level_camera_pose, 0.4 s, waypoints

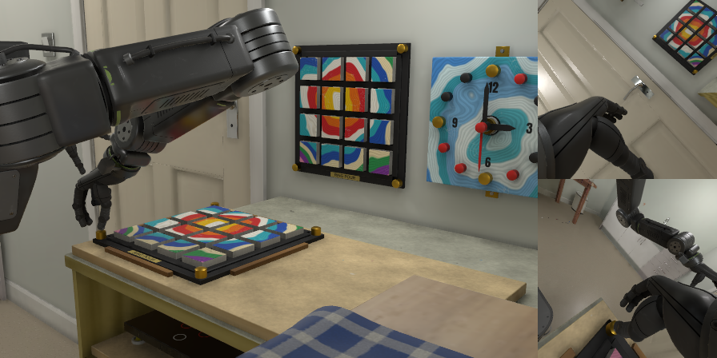R -317 288 993, -8 100 4, -88 -9 47, 22, tips 13 22 104, 20 57 106, 6 57 105, -9 34 51, -18 34 47. L -404 215 1306, 48 71 52, -48 71 -52, 81, tips 13 10 103, 18 -89 104, 3 -90 105, -11 -90 102, -24 -88 86. Base. Camera 344, 0 21 98, 100 1 0
R421572498492600504412491547022t500500500i500500500m500500500r500500500l500500500 L399554576548571552452571448081t500500500i500500500m500500500r500500500l500500500 B500500500

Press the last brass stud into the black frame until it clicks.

R421576498492600504412491547021m500499500r500500503l500499501
